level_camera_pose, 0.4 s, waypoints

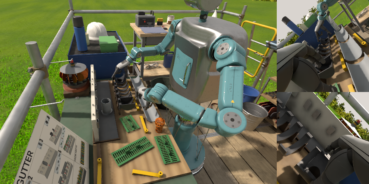R -120 616 1095, -18 98 -8, -89 -20 -41, 72, tips 15 -12 123, 16 106 124, 6 44 74. L 42 552 702, -12 97 23, 45 26 -85, 63, tips 15 -7 125, 21 -86 125, 4 -86 125. Base. Camera 1456, 2 57 82, 100 -4 0
R470654524482598492411480459072t500500500i500500500m500500500 L511638425488597523545526415063t500500500i500500500m500500500 B500500500

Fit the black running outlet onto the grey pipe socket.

R470655524481598492411480459067t500505501i500496501m500500501 L511638425488597523545526415064m500499500
